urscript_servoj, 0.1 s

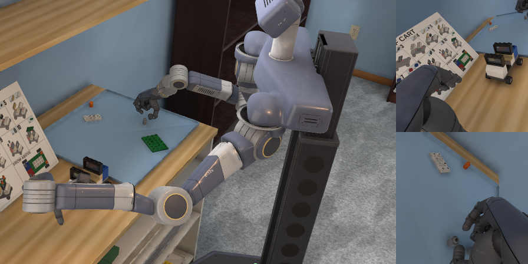R joints 92 41 -92 115 17 -79 45, 433 -360 41, 2 0 -100, 86 -50 2, 13, tips 17 27 107, 17 67 108, 7 43 74, -10 40 66, -22 39 59. L joints 42 73 -38 33 90 -101 -67, 582 336 170, -11 -34 -94, -50 83 -24, 96, tips 15 12 123, 21 -106 124, 4 -106 125, -13 -107 122, -28 -104 102. Torso joints 488. Base. Camera 258 1388 1098, -1 -85 -53, -99 -5 11
servoj([1.6101, 0.7190, -1.6039, 2.0040, 0.2959, -1.3842, 0.7807]) # right
rq_move(220) # right
set_thumb([0.017, 0.027, 0.107]) # right
set_index([0.017, 0.067, 0.108]) # right
set_middle([0.007, 0.043, 0.074]) # right
set_ring([-0.010, 0.040, 0.066]) # right
set_little([-0.022, 0.039, 0.059]) # right
servoj([0.7258, 1.2818, -0.6561, 0.5689, 1.5760, -1.7653, -1.1760]) # left
rq_move(0) # left
set_thumb([0.015, 0.012, 0.123]) # left
set_index([0.021, -0.106, 0.124]) # left
set_middle([0.004, -0.106, 0.125]) # left
set_ring([-0.013, -0.107, 0.122]) # left
set_little([-0.028, -0.104, 0.102]) # left
set_torso([0.488])
set_base([0.000, 0.000, 0.0000])

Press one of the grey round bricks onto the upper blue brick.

servoj([1.6421, 0.7303, -1.6126, 1.9946, 0.3103, -1.3617, 0.7618]) # right
set_ring([-0.010, 0.040, 0.067]) # right
set_little([-0.021, 0.039, 0.059]) # right
servoj([0.7255, 1.2828, -0.6561, 0.5683, 1.5760, -1.7654, -1.1761]) # left
set_base([0.000, 0.000, 0.0004])
